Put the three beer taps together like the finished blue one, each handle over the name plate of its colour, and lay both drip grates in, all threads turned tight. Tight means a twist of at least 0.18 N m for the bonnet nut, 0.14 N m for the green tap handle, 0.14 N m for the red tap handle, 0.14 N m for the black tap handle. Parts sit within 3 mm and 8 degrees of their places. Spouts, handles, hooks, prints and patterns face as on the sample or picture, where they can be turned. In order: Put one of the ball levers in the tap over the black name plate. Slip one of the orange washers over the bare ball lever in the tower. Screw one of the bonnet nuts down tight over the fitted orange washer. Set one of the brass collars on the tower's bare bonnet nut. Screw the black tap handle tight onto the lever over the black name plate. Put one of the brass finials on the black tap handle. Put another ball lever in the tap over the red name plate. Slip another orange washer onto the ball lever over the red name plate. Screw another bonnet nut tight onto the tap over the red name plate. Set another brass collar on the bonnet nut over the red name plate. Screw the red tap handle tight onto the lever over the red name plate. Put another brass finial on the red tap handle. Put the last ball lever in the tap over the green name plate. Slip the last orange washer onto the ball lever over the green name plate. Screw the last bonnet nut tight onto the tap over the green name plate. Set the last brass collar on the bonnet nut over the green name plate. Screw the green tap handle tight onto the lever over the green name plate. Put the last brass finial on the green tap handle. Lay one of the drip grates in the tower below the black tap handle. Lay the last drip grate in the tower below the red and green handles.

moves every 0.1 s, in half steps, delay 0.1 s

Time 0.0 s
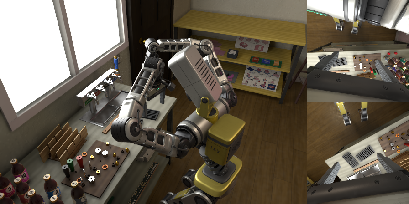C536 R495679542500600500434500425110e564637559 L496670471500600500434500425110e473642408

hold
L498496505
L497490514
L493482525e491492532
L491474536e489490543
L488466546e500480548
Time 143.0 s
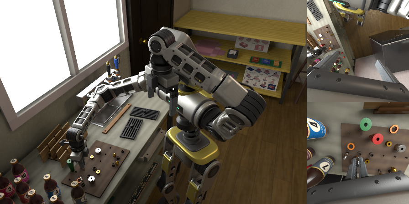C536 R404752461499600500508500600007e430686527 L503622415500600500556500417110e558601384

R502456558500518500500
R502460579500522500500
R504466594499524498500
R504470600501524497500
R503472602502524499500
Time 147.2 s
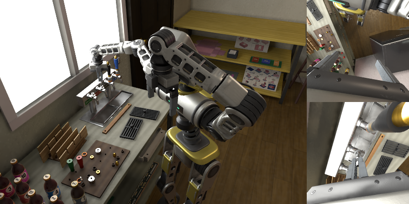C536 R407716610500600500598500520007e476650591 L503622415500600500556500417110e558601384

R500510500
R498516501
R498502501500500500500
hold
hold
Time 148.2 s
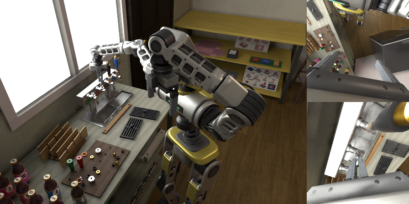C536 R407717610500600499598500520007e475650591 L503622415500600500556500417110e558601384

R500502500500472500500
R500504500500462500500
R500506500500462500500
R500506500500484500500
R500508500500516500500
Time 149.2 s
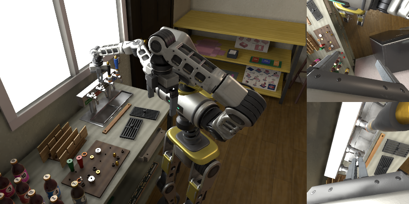C536 R407718610500600500599500514007e475649590 L503622415500600500556500417110e558601384

R500498500500538500500e503504501
R500498500500528500500
hold
hold
hold
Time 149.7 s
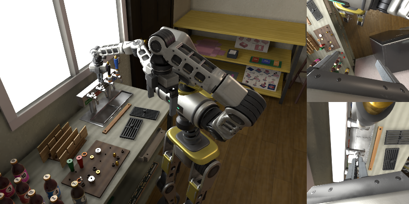C536 R407718610500600500600500491007e475649591 L503622415500600500556500417110e558601384

R500502500
R500504500
R500508500
R500508500
R500506500
R500504500
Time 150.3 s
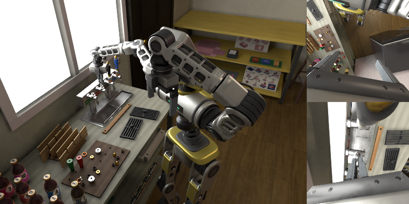C536 R407719610500600500600500491007e475650590 L503622415500600500556500417110e558601384

hold
hold
R500500500500500500515
hold
hold
hold
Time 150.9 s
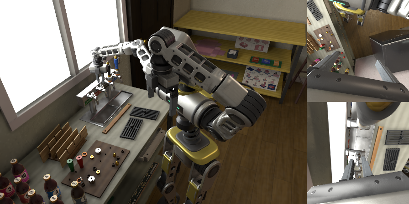C536 R407720610500600500600500491022e475650590 L503622415500600500556500417110e558601384

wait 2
R500486500
R500468500
R501454497
R500452489
R495468472500496500500
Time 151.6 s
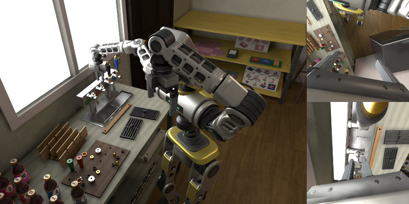C536 R407714610500600500600500491022e476648591 L503622415500600500556500417110e558601384

R493490451500494500500
R491514430500490500500
R488534418500486500500
R487544410500486500500
R486548408500486500523e479516496
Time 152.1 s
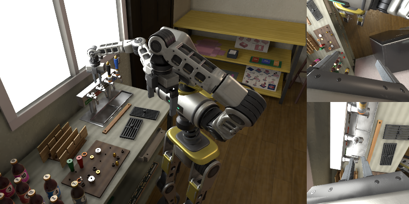C536 R405713595500600500600500498022e476647590 L503622415500600500556500417110e558601384

R488550408498486501500e476520495
R488550408498484501500
R488550408500484500500
R486548408500486500500
R486548408500486500500
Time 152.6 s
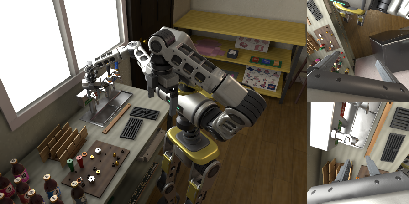C536 R402727570500600500599500513045e469651588 L503622415500600500556500417110e558601384

R488550408500486500500
R488550408498486501500
R488548408498484501500
R488548408500484500500
R486550408500486500500
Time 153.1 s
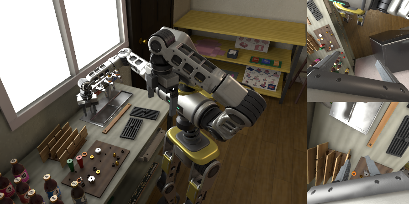C536 R399740544500600500597500526045e456660581 L503622415500600500556500417110e558601384

R486550408500486500500
R487548410500486500500
R489548409501486502500e458538444
R489550409501484502500
R487550415498486501500
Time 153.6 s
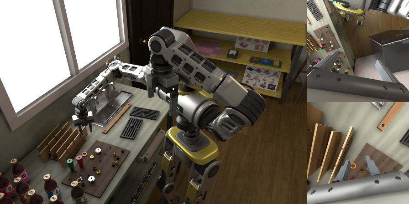C536 R395754519500600500592500539045e443673567 L503622415500600500556500417110e558601384

R491554424498488501500
R492554443500490500500
R494550464500492500500
R498540484
R500530496
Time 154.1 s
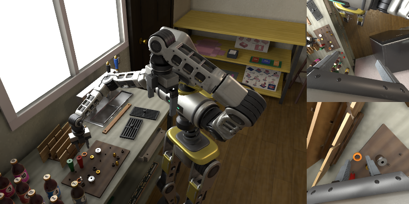C536 R393768501500600500587500549045e436683551 L503622415500600500556500417110e559601384

R500516500
hold
hold
hold
R500506500
R501514497
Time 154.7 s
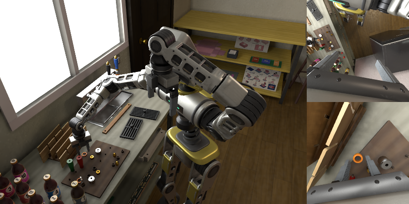C536 R393772501500600500587500549045e436685549 L503622415500600500556500417110e558601384

R502518499
R500518500
R500512500
R500506500
hold
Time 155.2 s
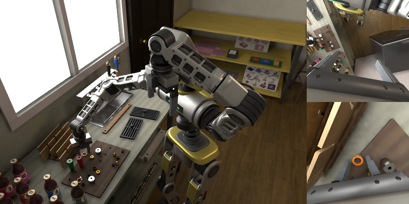C536 R393776500500600500587500549045e436687548 L503622415500600500556500417110e558601384

R500502500
R500500500500500500460
R500500500500500500460
R500500500500500500460
hold
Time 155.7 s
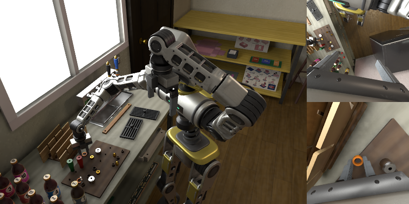C536 R393777500500600500587500549029e436687548 L503622415500600500556500417110e558601384

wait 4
R500484504
R500464511500498500500
R503446529500496500500
R507436549500496500500
R509432570500494500500
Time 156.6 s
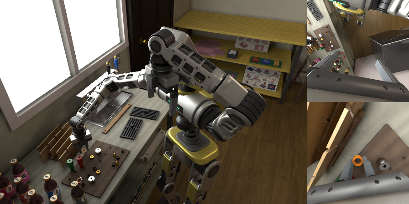C536 R393770503500600500586500551029e436684552 L503622415500600500556500417110e558601384

R512432582500494500500
R512434588500494500500
R513436590500494500500
R513438590501492497500
R512438592501492497500
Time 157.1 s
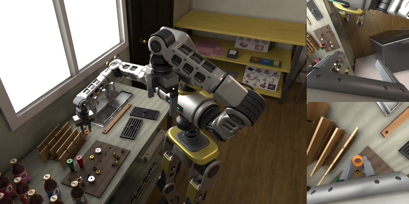C536 R397750528499600500583501556029e448667574 L503622415500600500556500417110e558601384

R512440592500494500500
R512442594500494500500
R512442594500494500500
R512442594500494500500
R512444594502492499500
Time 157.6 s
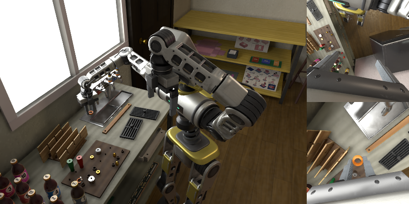C536 R400735551499600500580501561029e460657584 L503622415500600500556500417110e558601384

R513446596502492499500e548476522
R513448596500494500500e544482519
R512450599500494500500e538484515
R512450599502494499500e532486511
R514452598502494499500
